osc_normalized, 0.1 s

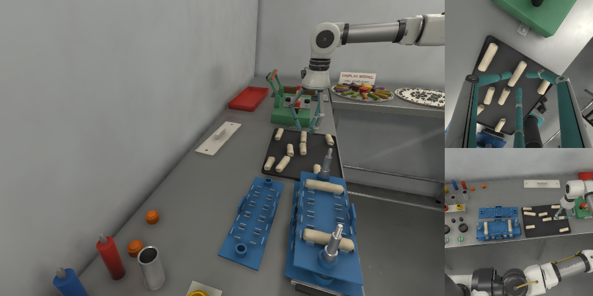R 508 -521 54, 0 0 -100, -100 -8 0, 38, tips 0 -26 199, 22 13 199, -22 13 200. Base. Camera 488 263 414, 35 -78 -52, -92 -40 -2

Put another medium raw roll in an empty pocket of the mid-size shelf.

[-0.002, 0.000, -0.052, 0.000, 0.000, 0.000, 0.56, 0.000, 0.000, 0.000, 0.000, 0.000, 0.000, 0.000, 0.000, 0.000, 0.000, 0.000, 0.000]
